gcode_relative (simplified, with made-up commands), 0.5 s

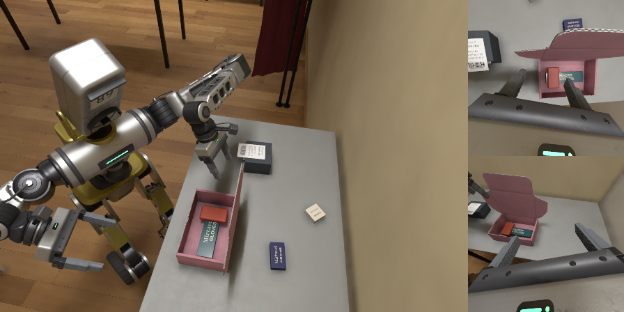R 353 -170 327, 65 60 -46, 74 -63 23, 110. L 342 229 253, 38 12 -92, 36 -93 3, 77. Base. Camera 742 -166 977, -43 48 -77, 72 70 3

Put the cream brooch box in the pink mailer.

T2 G91 G1 X14.7 Y77.3 Z75.7 A-1.5 B0.5 C-9.0 S81.6
